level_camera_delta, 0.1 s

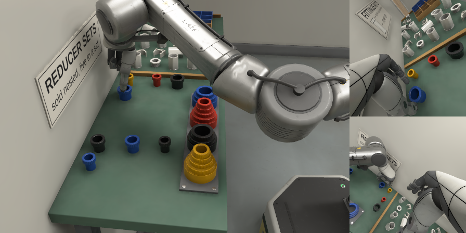R 88 154 785, 0 100 0, -100 0 2, 104, tips 9 -10 133, 25 112 135, 7 113 135, -11 113 131. L -129 414 693, -14 99 -2, 15 0 -99, 28, tips 14 -20 134, 17 -81 135, 7 -47 80, -11 -44 71. Camera 469, 0 61 79, 100 0 0

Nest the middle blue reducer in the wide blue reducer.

R500500500 L500513500500500500499t500499500i499501500m500500500r500500500
